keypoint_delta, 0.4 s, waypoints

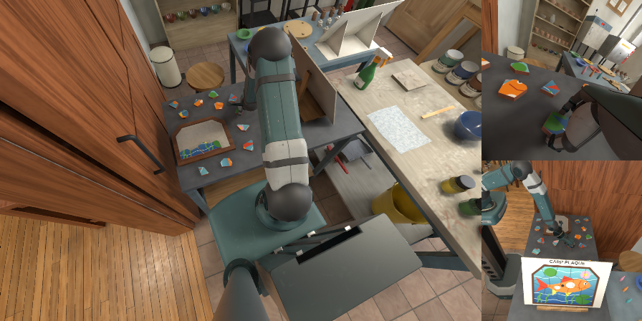R -4 801 688, -25 97 5, 18 -1 98, 27, tips 15 17 124, 15 73 126, 7 44 69. Base. Camera 817, 0 90 43, 100 0 0

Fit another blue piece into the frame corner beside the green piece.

R465495505578508504550509474t501504500i500495499m500500500 B500500500
